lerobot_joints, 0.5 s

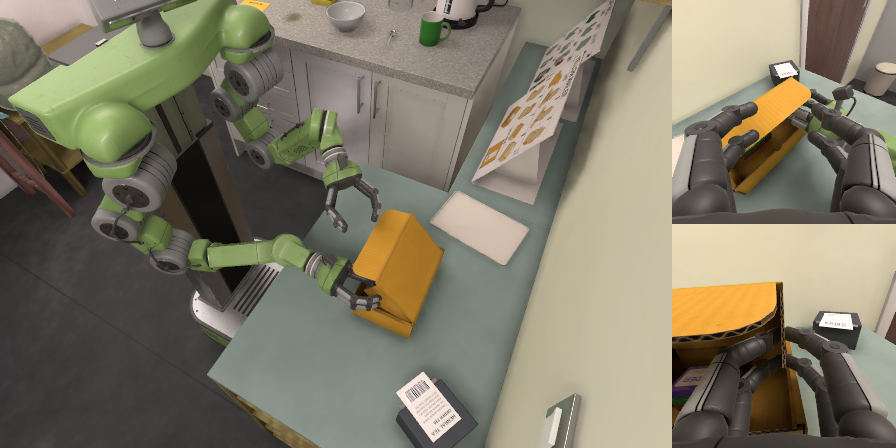R joints -24 -38 47 94 -50 -35 158, 572 -99 117, 100 -3 -5, -4 -100 -3, 0, tips 18 -6 145, 18 5 146, -18 5 146, -18 -6 145. L joints -8 -42 62 116 58 -91 88, 467 15 216, 69 -60 -40, -69 -72 -11, 59, tips 19 38 146, 18 -37 146, -18 -38 146, -18 38 146. Torso joints 581. Base. Camera 715 -492 976, -31 50 -81, 88 48 -4
{"right_j1.pos": -24.0, "right_j2.pos": -38.0, "right_j3.pos": 47.0, "right_j4.pos": 94.4, "right_j5.pos": -50.0, "right_j6.pos": -35.4, "right_j7.pos": 157.7, "right_grip.pos": 0, "right_thumb_x.pos": 18.3, "right_thumb_y.pos": -6.4, "right_thumb_z.pos": 145.5, "right_index_x.pos": 18.4, "right_index_y.pos": 5.3, "right_index_z.pos": 145.8, "right_middle_x.pos": -18.4, "right_middle_y.pos": 5.3, "right_middle_z.pos": 146.0, "right_ring_x.pos": -18.4, "right_ring_y.pos": -6.4, "right_ring_z.pos": 145.2, "left_j1.pos": -8.3, "left_j2.pos": -41.6, "left_j3.pos": 62.3, "left_j4.pos": 116.5, "left_j5.pos": 57.7, "left_j6.pos": -91.3, "left_j7.pos": 88.3, "left_grip.pos": 47, "left_thumb_x.pos": 18.7, "left_thumb_y.pos": 37.7, "left_thumb_z.pos": 146.3, "left_index_x.pos": 18.4, "left_index_y.pos": -37.4, "left_index_z.pos": 146.4, "left_middle_x.pos": -18.4, "left_middle_y.pos": -38.2, "left_middle_z.pos": 146.1, "left_ring_x.pos": -18.4, "left_ring_y.pos": 37.8, "left_ring_z.pos": 146.3, "t1.pos": 581.5, "forward.pos": 0.0, "left.pos": 0.0, "turn_left.pos": 0.0}

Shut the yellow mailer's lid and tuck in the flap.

{"right_j1.pos": -23.9, "right_j2.pos": -37.9, "right_j3.pos": 46.8, "right_j4.pos": 94.4, "right_j5.pos": -50.2, "right_j6.pos": -35.2, "right_j7.pos": 158.0, "right_grip.pos": 0, "right_thumb_x.pos": 18.3, "right_thumb_y.pos": 25.1, "right_thumb_z.pos": 122.5, "right_index_x.pos": 18.4, "right_index_y.pos": -37.7, "right_index_z.pos": 108.8, "right_middle_x.pos": -18.4, "right_middle_y.pos": -39.0, "right_middle_z.pos": 107.6, "right_ring_x.pos": -18.4, "right_ring_y.pos": 34.7, "right_ring_z.pos": 112.2, "left_j1.pos": -10.5, "left_j2.pos": -36.0, "left_j3.pos": 54.6, "left_j4.pos": 111.7, "left_j5.pos": 57.8, "left_j6.pos": -80.2, "left_j7.pos": 76.9, "left_grip.pos": 47, "left_thumb_x.pos": 18.7, "left_thumb_y.pos": 37.7, "left_thumb_z.pos": 146.2, "left_index_x.pos": 18.4, "left_index_y.pos": -37.7, "left_index_z.pos": 146.4, "left_middle_x.pos": -18.4, "left_middle_y.pos": -38.8, "left_middle_z.pos": 146.1, "left_ring_x.pos": -18.4, "left_ring_y.pos": 37.9, "left_ring_z.pos": 146.2, "t1.pos": 581.4, "forward.pos": 0.0, "left.pos": 0.0, "turn_left.pos": 0.0}
